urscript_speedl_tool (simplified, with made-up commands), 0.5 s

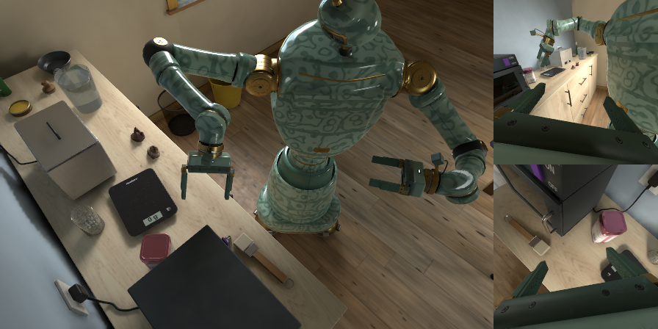R -118 743 435, -14 81 -56, -96 -26 -13, 110. L 361 719 497, -93 14 35, 37 31 87, 110. Camera 929, 0 81 59, 100 1 0

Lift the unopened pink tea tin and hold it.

right: speedl(in_tool([-0.024, -0.018, 0.156, -0.04, 0.44, 0.24]), a=5)
right: rq_move(0)
left: speedl(in_tool([0.000, 0.000, 0.000, 0.00, 0.00, 0.00]), a=5)
left: rq_move(0)
